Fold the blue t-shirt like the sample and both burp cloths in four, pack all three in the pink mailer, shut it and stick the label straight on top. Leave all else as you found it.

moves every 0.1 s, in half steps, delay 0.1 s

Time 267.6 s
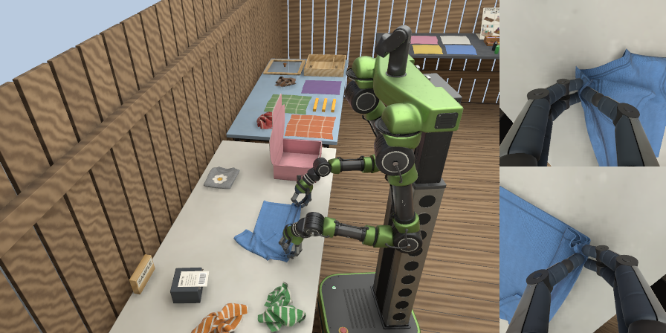C535 R543828622483598504593515534000t500493642i512508644m488508644e654769632 L522828543482598504419483556000t500506641i512492644m488493644e631779513

hold
L504504498
hold
hold
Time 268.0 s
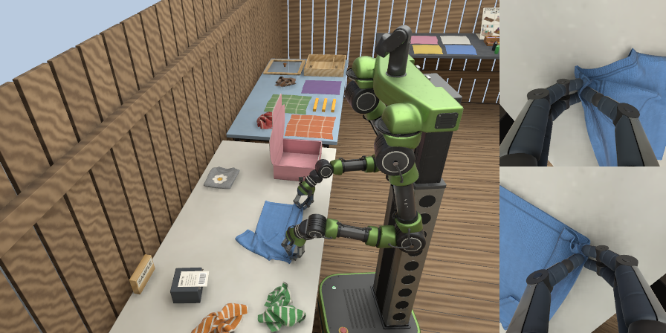C535 R544830622483598504593514535000t500493642i512508644m488508644e655769633 L524830542483598504419483556000t500506641i512492644m488493644e632779513

hold
hold
hold
R498500499
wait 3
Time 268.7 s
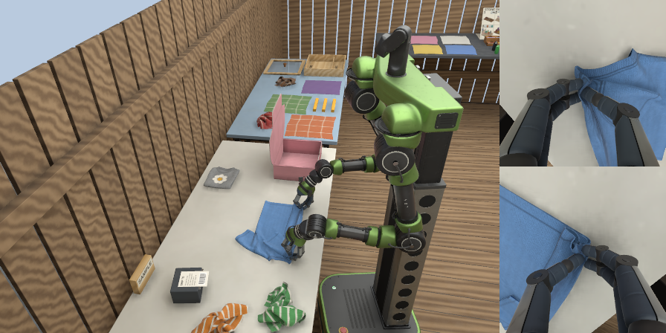C535 R544830622483598504593514535000t500493642i512508644m488508645e655769633 L524830542483598504419483556000t500506641i512492644m488493644e632779513

Rm500486494 Lt500487494i500511495m500511495
Rt500512494i500491496m500490496 Lt500492497i500507497m500507497
R500498500t500500501i500501500m500499500 L500498500t500494498i500506498m500506498
Rt500492503i500507502m500506502 Lt500498500i500503499m500503499
Rt500490503i500508502m500507502 Lt500504502i500497501m500497501
R500498500t500490503i500507502m500508502 Lt500509504i500494502m500493502
Rt500496501i500503501m500504501 Lt500509503i500493502m500492502
Rm500501500 Lt500507502i500495501
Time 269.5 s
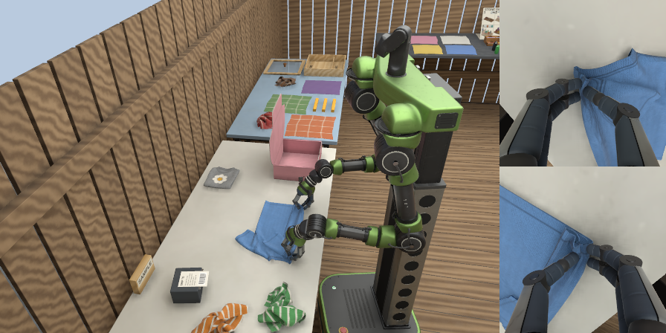C535 R544829622483598504593514535013t500484645i512515646m488514647e655769633 L523830542483598504419483556003t500510644i512489645m488490646e632779513

Rt500499500i500502500m500502500 Lt500505500i500495500m500495500
L500498500t500503500i500497500
hold
hold
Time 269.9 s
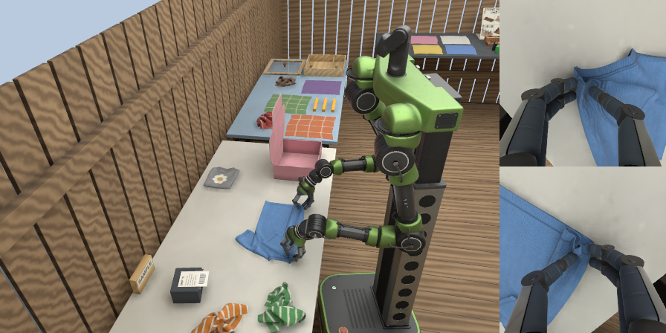C535 R544829622483598504593514535018t500482646i512517646m488517647e655769633 L523829542483598504419483556018t500518645i512483646m488483646e632779513

Rt500497500i500503500m500503500 Lt500503500i500497500m500497500
R500498500 Lm500498500
Ri500502500 L502498501t500502500i500498500
hold
Rt500498500i500502500m500502500 Lt500502500i500498500m500497500
hold
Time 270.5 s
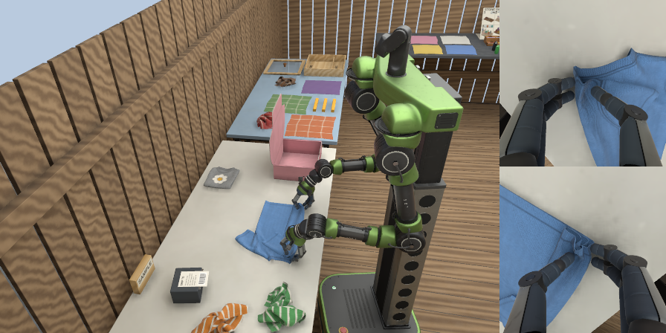C535 R544829622483598504593514535024t500479646i512520647m488520647e655769633 L523829543483598504419483556024t500521645i512480646m488480646e632779513

R500498500i500502500 L501498498i500498500
hold
Rt500497500i500503500m500503500 Lt500503500i500497500m500497500
hold
R502498501 Lm500498500
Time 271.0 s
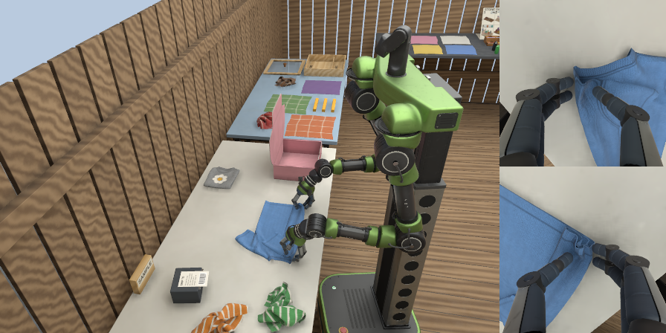C535 R543829622483598504593514535031t500475646i512524647m488524647e655769633 L524829542483598504419483556032t500525645i512476647m488476646e632779513

hold
Rt500497500i500503500m500503500 Lt500503500i500497500m500498500
L500498500
Lt500502500m500498500
hold
Rt500498500i500503500m500503500 Lt500502500i500497500m500497500
R501498498
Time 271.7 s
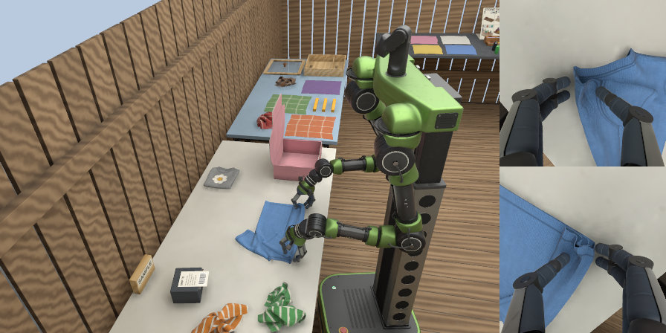C535 R544829622483598504593514535038t500472646i512527647m488527647e655769632 L523829542483598504419483556037t500528645i512473647m488474647e632779513

Ri500502500 L502498501t500502500i500498500
hold
R500498500
hold
R500494500 L500494500
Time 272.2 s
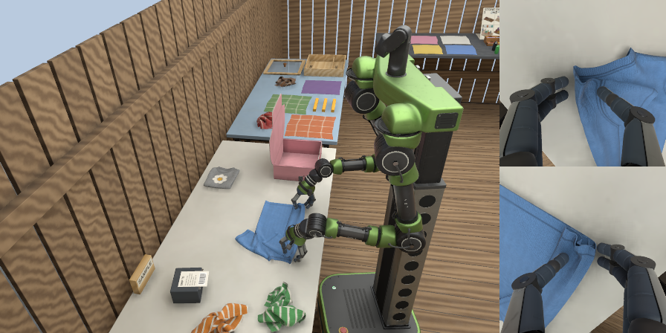C535 R544828622483598504593514535042t500470646i512529647m488529647e655769633 L524829542483598504419483556042t500530645i512471647m488471647e632779513

R499478502 L498476499
R497456501 L496456500
R496440502 L495440501
R495436501 L495438501
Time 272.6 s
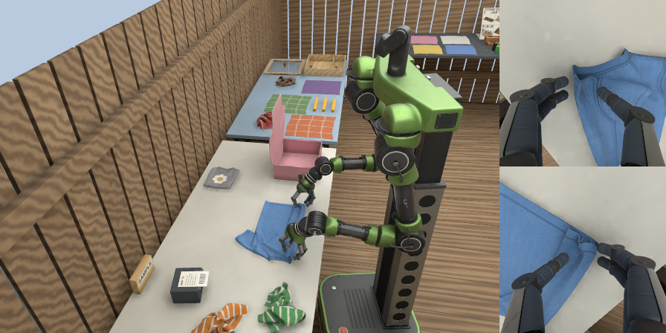C535 R543823622483598504593514535042t500470646i512529647m488529647e655769632 L523823542483598504419483556042t500530645i512471647m488471647e631779513

R496454502 L497454501
hold
R500492500
hold
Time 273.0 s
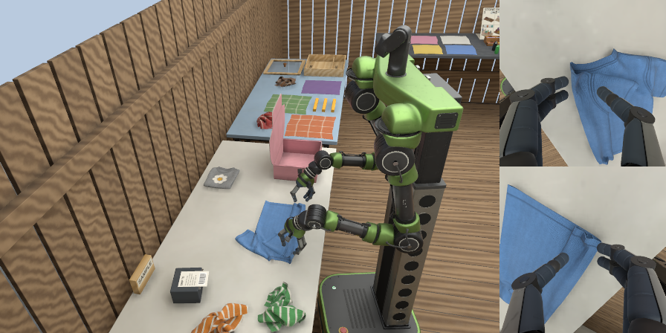C535 R543817622483598504593514535042t500470646i512529647m488529647e654769632 L523817543483598504419483556042t500530645i512471647m488471647e630779513

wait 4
L499498502
hold
hold
L500500500
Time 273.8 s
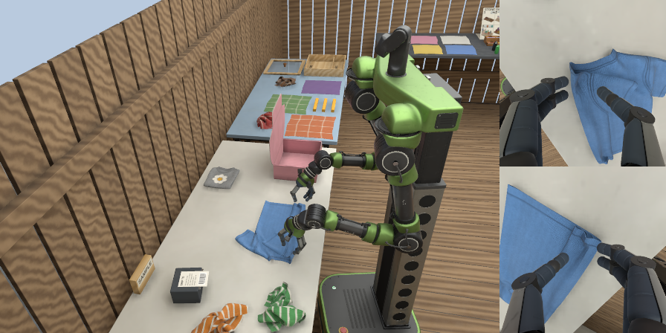C535 R543817622483598504593514535042t500470646i512529647m488529647e654769632 L522817543483598504419483556042t500530645i512471647m488471647e629780513

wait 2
R485492505498502499500 L485494510499500497500
R469486509498504496500t500501500i500499500m500499500 L467486520t500499500i500501500m500501500
R445478518499506495500 L442478535499500495500
R428474522498506492500t500502500 L424476545498500492500
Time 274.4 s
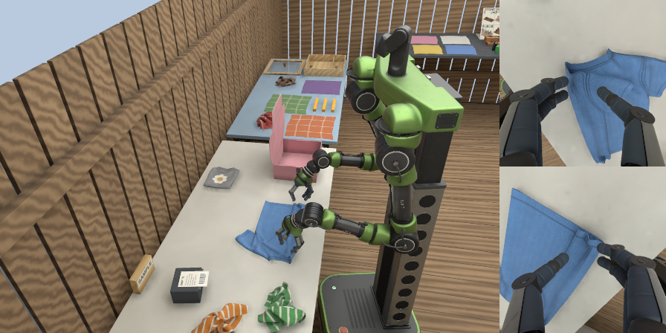C535 R539815623485599504594513533041t500471646i512529647m488529647e649772630 L518816545484599504419485556041t500530645i512471647m488472647e623781514

R419474526496506491500t500501500i500499500m500499500 L411474551499500490500t500496499i500503499m500503499
R419478526496508491500i500498500m500498500 L406478555499500490500t500499500i500501500m500501500
R423484523496508491500 L406484555498498492500t500497500i500503500m500503500
R426490521498508492500t500501500 L407490556498498492500t500501500i500499500m500499500
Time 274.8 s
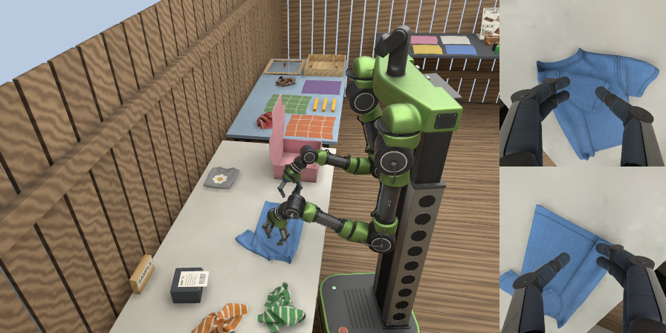C535 R525812627490599502595509529038t500472646i512527647m488527647e631779628 L503812554490599503418490556037t500527645i512473646m488473646e602783519

R429496520497508493500 L407496556498498492500t500497500i500502500m500502500
R430502518497508493500i500499500m500499500 L407500556498496492500t500499500i500501500m500501500
R433506518497510493500 L407506556498496492500t500500501i500501500m500501500
R435512514498510492500t500501500i500499500m500499500 L406510555499496495500t500500501
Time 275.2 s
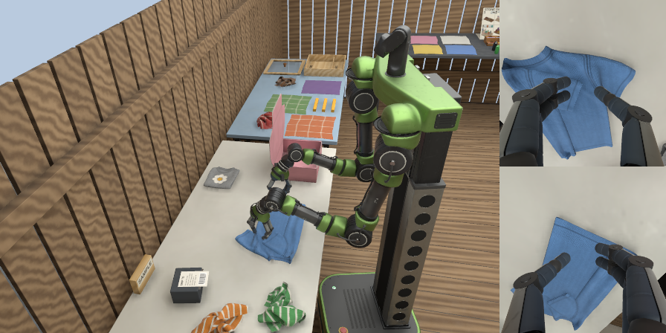C535 R513812630495600501597505524036t500473646i512526647m488526647e616782628 L487812563495600501416495554035t500526645i512474646m488475646e583779526

R440516515500510493500 L406516555499496495500
R442520514499508495500 L410518553499496495500
R452520510499508495500 L423518547499496495500t500500499
R463518508 L440516536
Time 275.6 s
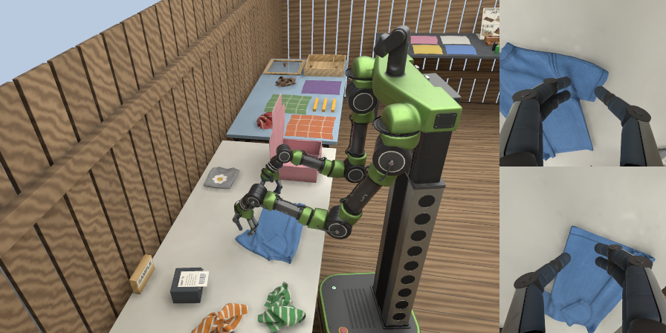C535 R503816632499600500598501519035t500473646i512526647m488526647e604783629 L471816572500600500415500553034t500526646i512474646m488475646e567773533

R479512504 L464512520
R493504500500502500500
R500500500
hold
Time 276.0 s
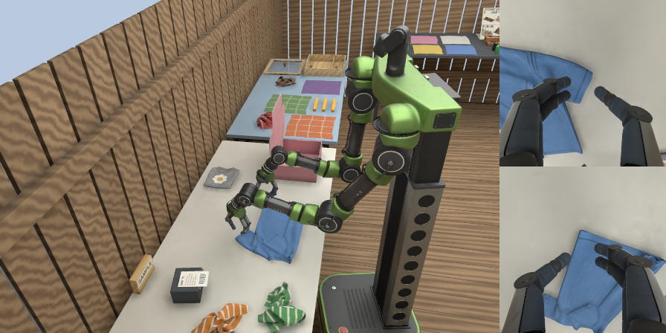C535 R501817633500600500599500517035t500473646i512526647m488526647e602782629 L467817574500600500415500552035t500526645i512474646m488475646e562770535

hold
hold
R501506498 L503506499
R504514498 L505514496
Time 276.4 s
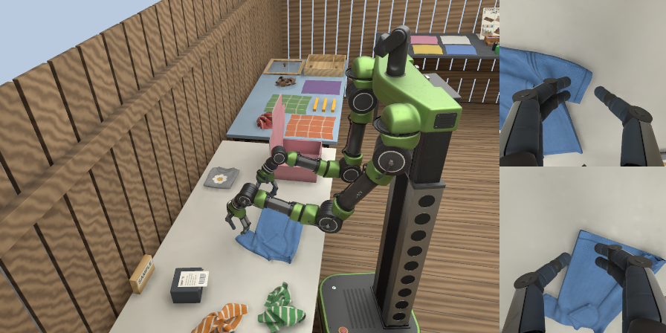C535 R500817633500600500599500517035t500473646i512526647m488526647e601782629 L467817574500600500415500552035t500526645i512474646m488475646e562770535

R504526498 L507526492
R505534496 L509534489
R504540498 L509540489
R504542498 L508542491
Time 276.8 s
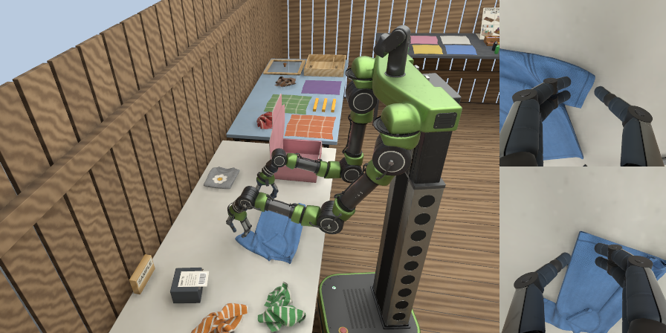C535 R501823633500600500599500517035t500474646i512526647m488526647e603783629 L468823573500600500415500552035t500526645i512474646m488475646e564771534

R504544498 L507544492
R503544499 L507542492
R503538499 L506536494
R501528498 L505528496
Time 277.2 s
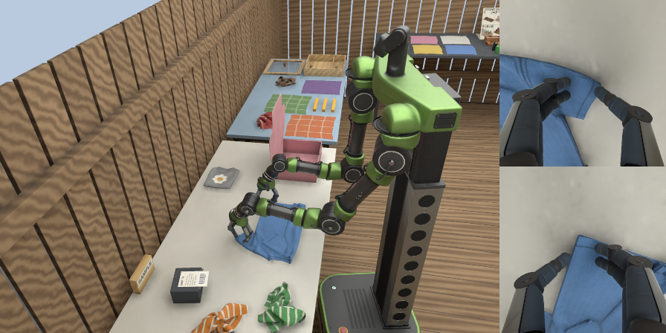C535 R501830633500600500599500517035t500474646i512526647m488526647e604783629 L468830572500600500415500552035t500526645i512474646m488475646e565772533

R501516498
hold
Rm500499500
Lt500500501i500500501m500500501
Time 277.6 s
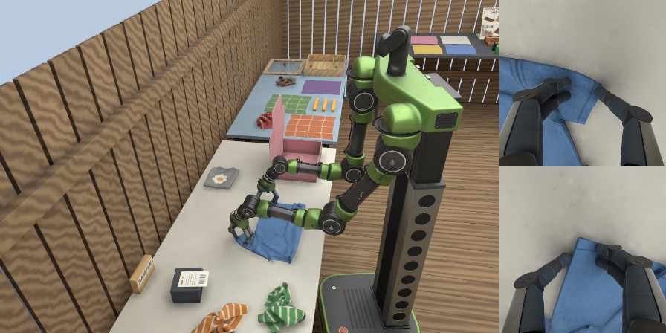C535 R501831633500600500599500517035t500474646i512525646m488526647e604782629 L469831572500600500415500552034t500526645i512475646m488475646e565772533

hold
hold
R503506499t500503499i500499500m500499500 L504508498t500496499i500502500m500502500
R505506499t500508498i500495499m500495499 L505508496t500488496i500509498m500509498
R507506500t500504499i500496500m500495500 L508508495t500479492i500516495m500516495
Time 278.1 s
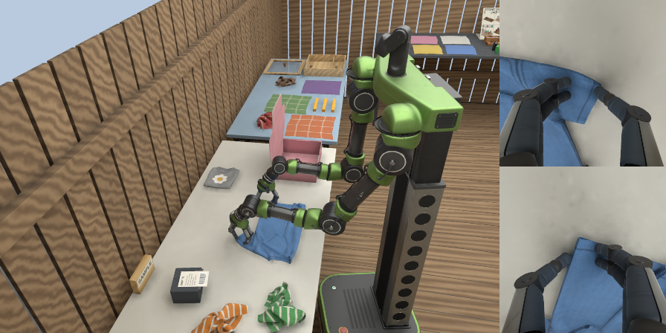C535 R501831633501600500599499517033t500475645i512525646m488525646e604783629 L469831572500600500415500552031t500524645i512476646m488476646e565772533

R509506501t500504501 L508506495t500477490i500519494m500519494
R509506501i500497501m500497501 L508504495t500483492i500515495m500515495
R509506501t500504501i500497501m500497501 L508500495t500491497i500510498m500510498
R509506501t500503500i500497501m500496501 Lt500494499i500507499m500507499
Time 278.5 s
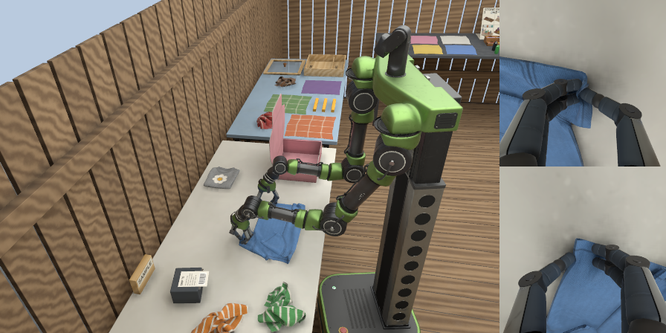C535 R502831633500600500599500517024t500479646i512521646m488521646e605783629 L470832571500600500415500552000t500505638i512491642m488491642e566772533

R509506501t500505500i500496501 L507498497t500492498i500508498m500508498
R509506501i500496500m500496500 L507500497t500491497i500508497
R509506501t500504499i500496500m500496500 L508500495t500490496i500510497m500509497
R509506501i500496500m500496500 L508502495t500489495i500511496m500511496
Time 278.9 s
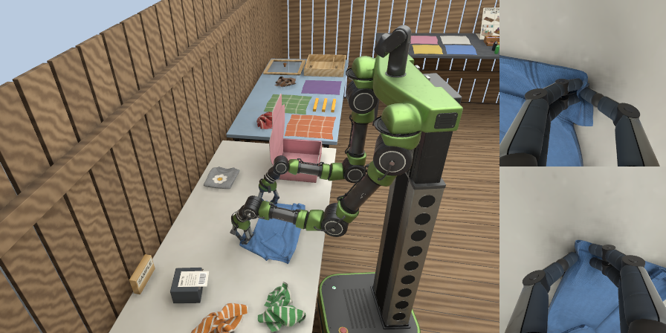C535 R503831633500600500599500517015t500484646i512516646m488516646e606783629 L470832571500600500415500552000t500505640i512491643m488492643e567773532

R512506500t500504500i500496501m500496501 L508502495t500488494i500512495
Ri500497501m500497501 L508502495t500486494i500512495m500512495
R509506501t500505500i500497501m500496501 L508502495m500512495
R509506501t500506500i500496501m500496501 L509502496t500486493i500513495
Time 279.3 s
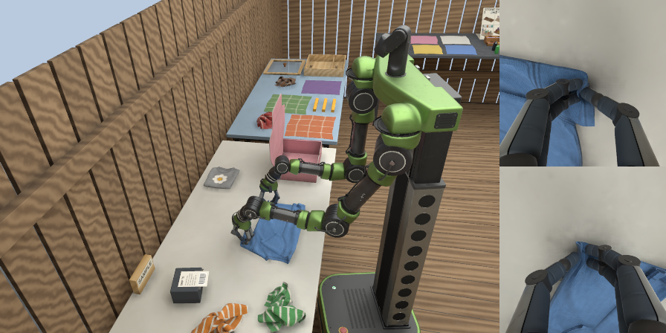C535 R504831633500600500599500517006t500488646i512511646m488511646e607783628 L471832570500600500415500552000t500505641i512491644m488492644e568773532

R509506501i500496500m500496500 Li500514494m500514494
Rt500506499i500496500m500495500 Lt500486492
Rt500507499i500496500m500495500
Rt500502499i500495500m500498500 L503502499t500485492
Rm500500499
